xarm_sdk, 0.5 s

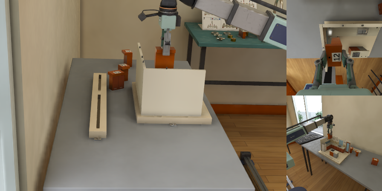R 685 -101 247, 0 -1 -100, 4 -100 1, 40. Camera 896 1551 717, -8 -93 -37, -100 6 5
arm.set_servo_cartesian([685.1, -101.0, 246.7, 179.5, 0.0, 2.5])
arm.set_gripper_position(356)

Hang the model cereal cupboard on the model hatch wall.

arm.set_servo_cartesian([680.6, -79.1, 215.8, 180.0, -0.1, 0.5])
arm.set_gripper_position(11)
